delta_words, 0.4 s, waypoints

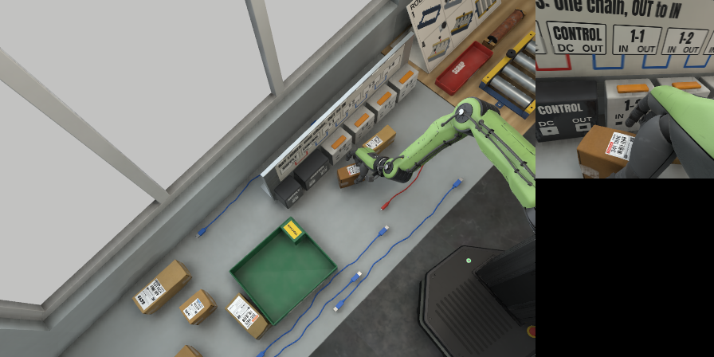R 62 1530 567, -44 89 -12, -27 0 96, 49, tips 15 3 125, 15 91 125, 6 43 74, -10 40 66. Base. Camera 1621, -14 93 33, 99 15 0

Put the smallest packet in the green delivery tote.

R down 1 tipaway 0 close 6t500504500i500495500m500499500r500500499 B500500500
